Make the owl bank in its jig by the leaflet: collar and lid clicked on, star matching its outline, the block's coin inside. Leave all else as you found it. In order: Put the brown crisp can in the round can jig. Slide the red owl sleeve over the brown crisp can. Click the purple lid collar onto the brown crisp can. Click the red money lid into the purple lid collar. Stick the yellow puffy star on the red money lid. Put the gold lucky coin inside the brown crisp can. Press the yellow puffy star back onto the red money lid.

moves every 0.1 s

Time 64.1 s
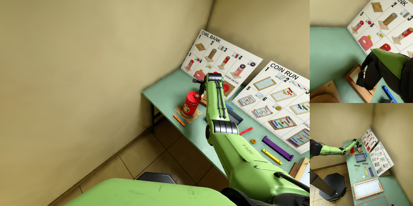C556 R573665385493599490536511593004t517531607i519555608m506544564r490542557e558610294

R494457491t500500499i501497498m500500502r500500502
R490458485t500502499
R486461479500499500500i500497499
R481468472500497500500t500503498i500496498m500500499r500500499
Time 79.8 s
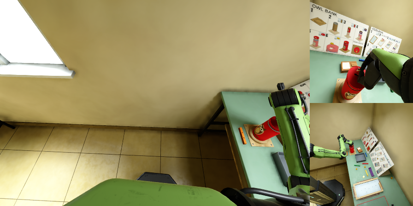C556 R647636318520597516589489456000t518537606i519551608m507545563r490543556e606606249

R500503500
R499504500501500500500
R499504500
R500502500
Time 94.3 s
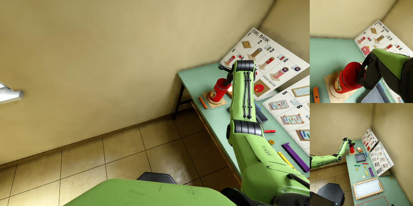C555 R605641384501600501558499581003t518534606i519557607m506545563r490542556e575605292

R500500500t500496501i500504500r500500501
R500498500t500495502i499505500
R499493500t499489500i498513500m500499505r500499504
R500488499t498485503i497518502m500499506r500499505
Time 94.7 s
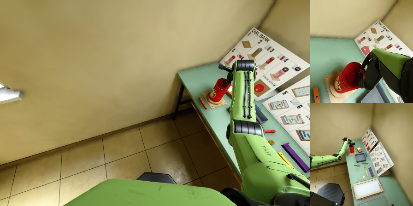C556 R605640384501600501558499581013t517527607i518565608m506544564r490542558e575605292

R501482499500501500500t498489502m500500506r500499505
R502477497500502500500t499493501i499508501m500500506r500499505
R506471492500504500500m500500505r500499504
R509468488500506500500m500500504
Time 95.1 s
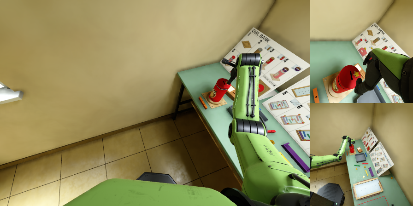C556 R606631382501600501561499579032t516515609i516579609m506544572r490540565e577604292

R509473487500506500500m500500502
R508480489500506500500r500500501
R507486492500505500500
R505489494499503500500
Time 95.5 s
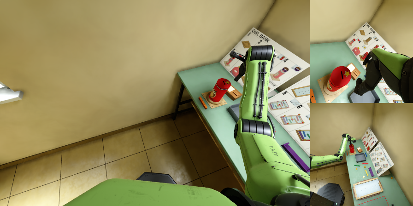C556 R610621377501600502567498574032t516514608i516579609m506544574r490540566e580603291

hold
R501498499
R500500500500500500500
hold
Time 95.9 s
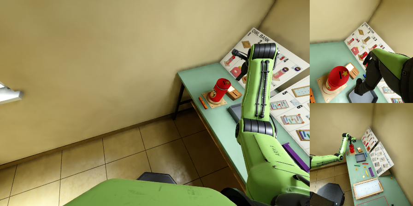C556 R610620376501600501568499573032t516514608i516579609m506544574r490540566e581602291

hold
hold
hold
hold
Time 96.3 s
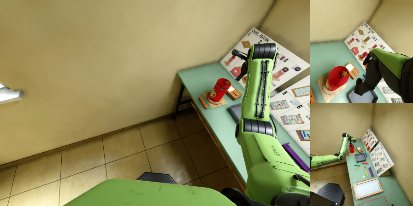C556 R610620376501600501568499573032t516514608i516579609m506544574r490540566e581602291

hold
hold
hold
hold
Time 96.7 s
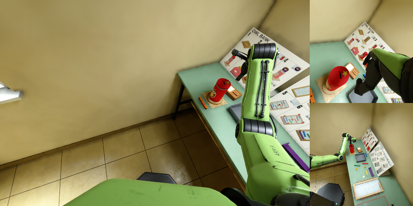C556 R610620376501600501568499573032t516514608i516579609m506544574r490540566e581602291

done
